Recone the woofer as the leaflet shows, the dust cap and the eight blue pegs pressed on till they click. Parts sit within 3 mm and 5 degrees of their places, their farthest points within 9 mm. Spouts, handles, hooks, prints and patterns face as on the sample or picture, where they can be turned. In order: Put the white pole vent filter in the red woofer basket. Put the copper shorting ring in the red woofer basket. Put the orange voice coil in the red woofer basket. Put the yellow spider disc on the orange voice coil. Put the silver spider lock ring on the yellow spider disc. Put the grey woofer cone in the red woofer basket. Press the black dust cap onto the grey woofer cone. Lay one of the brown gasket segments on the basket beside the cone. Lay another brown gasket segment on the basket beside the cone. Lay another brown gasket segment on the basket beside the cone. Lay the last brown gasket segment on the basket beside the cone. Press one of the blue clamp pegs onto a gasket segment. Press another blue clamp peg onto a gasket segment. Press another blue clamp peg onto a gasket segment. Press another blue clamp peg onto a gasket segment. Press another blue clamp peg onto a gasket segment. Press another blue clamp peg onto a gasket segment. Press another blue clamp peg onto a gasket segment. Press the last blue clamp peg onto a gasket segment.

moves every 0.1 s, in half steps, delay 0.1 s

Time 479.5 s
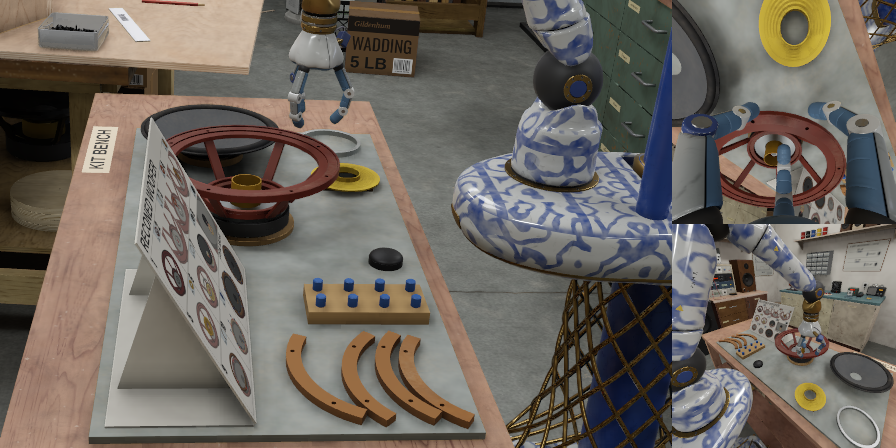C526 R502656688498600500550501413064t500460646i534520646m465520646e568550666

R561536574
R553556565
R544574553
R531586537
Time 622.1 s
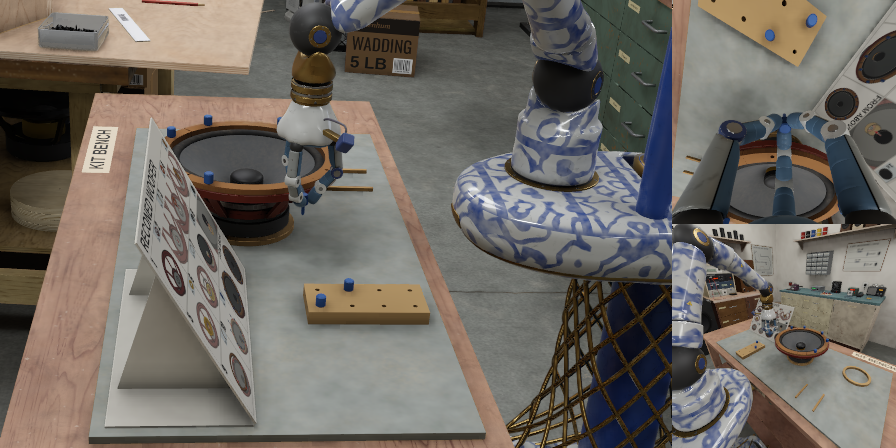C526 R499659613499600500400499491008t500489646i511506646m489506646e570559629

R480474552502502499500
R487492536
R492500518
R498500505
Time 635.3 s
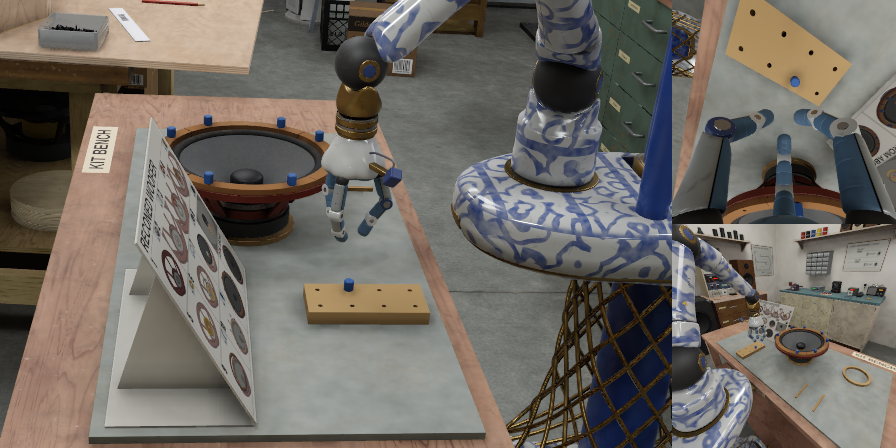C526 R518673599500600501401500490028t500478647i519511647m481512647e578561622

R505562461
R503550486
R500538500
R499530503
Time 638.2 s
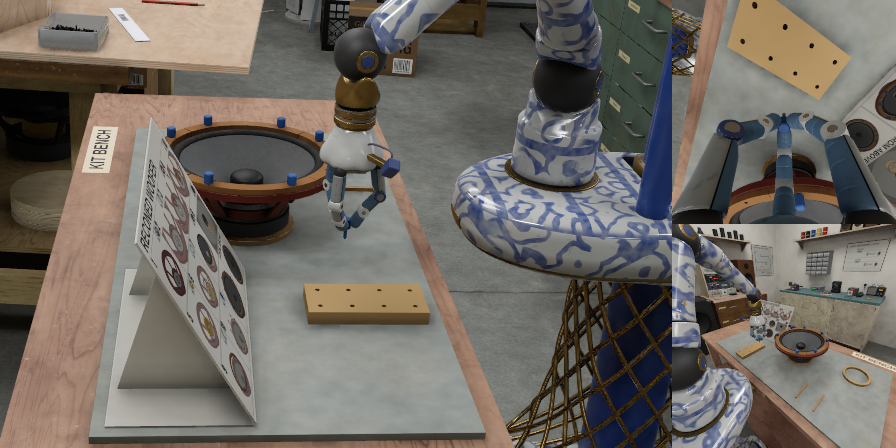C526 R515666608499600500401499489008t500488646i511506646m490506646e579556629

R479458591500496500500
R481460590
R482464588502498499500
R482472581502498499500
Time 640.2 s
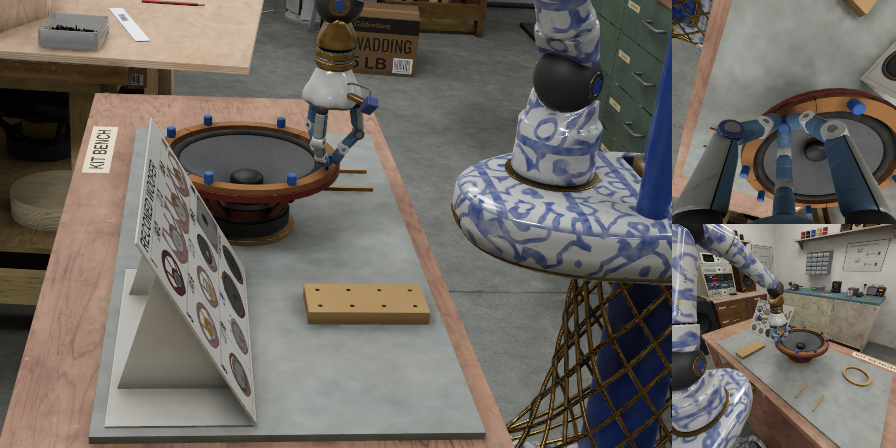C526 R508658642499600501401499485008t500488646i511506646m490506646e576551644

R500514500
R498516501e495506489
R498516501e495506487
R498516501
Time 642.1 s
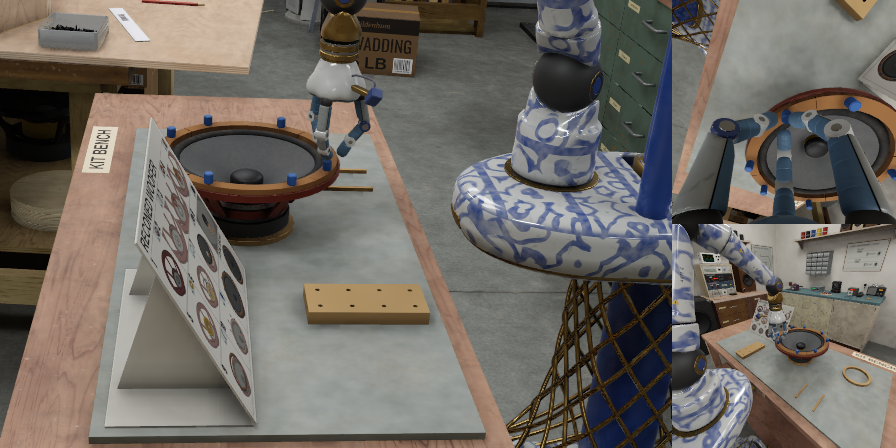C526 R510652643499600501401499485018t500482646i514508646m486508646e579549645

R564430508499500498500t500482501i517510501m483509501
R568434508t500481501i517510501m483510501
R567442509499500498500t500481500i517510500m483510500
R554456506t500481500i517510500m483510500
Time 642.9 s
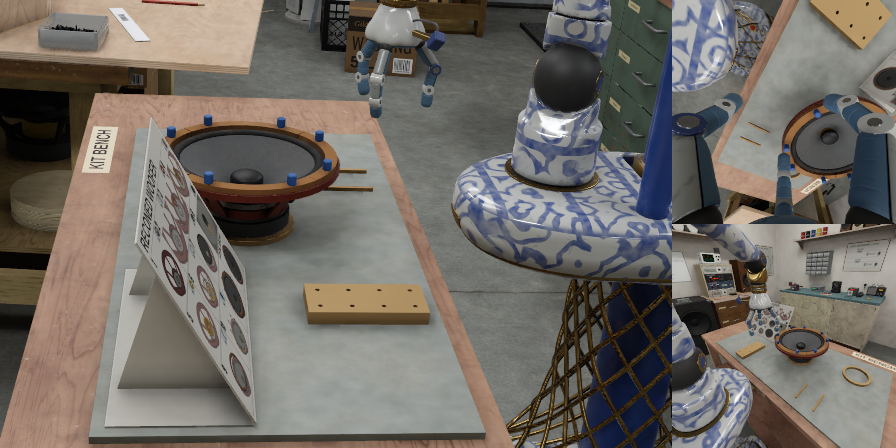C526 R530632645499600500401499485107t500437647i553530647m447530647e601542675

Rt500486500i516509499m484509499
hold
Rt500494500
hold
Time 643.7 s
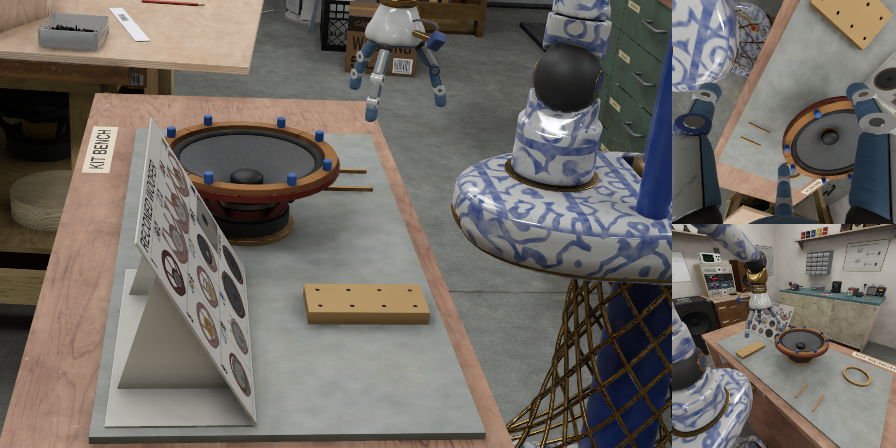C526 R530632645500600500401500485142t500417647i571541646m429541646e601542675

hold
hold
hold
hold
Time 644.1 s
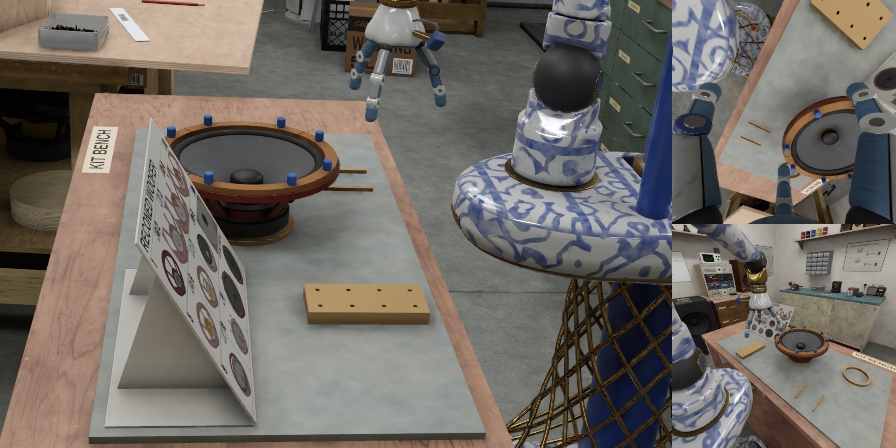C526 R530632645500600500401500485142t500417647i571541646m429541646e601542675

hold
hold
hold
hold
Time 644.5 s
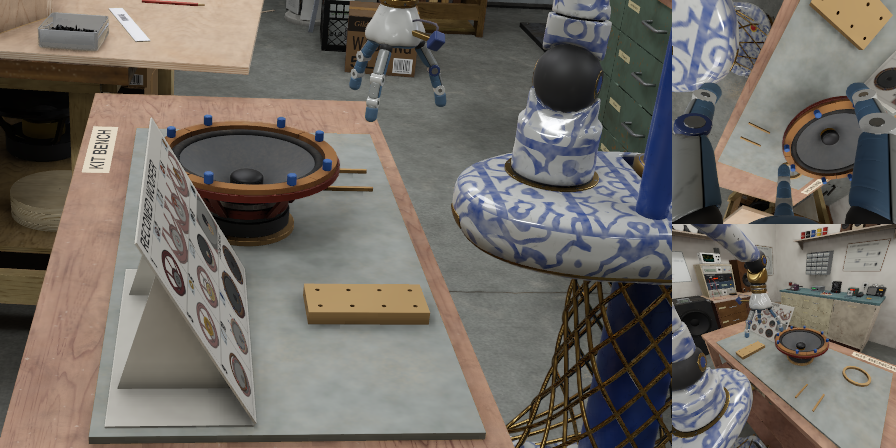C526 R530632645500600500401500485142t500417647i571541646m429541646e601542675

done
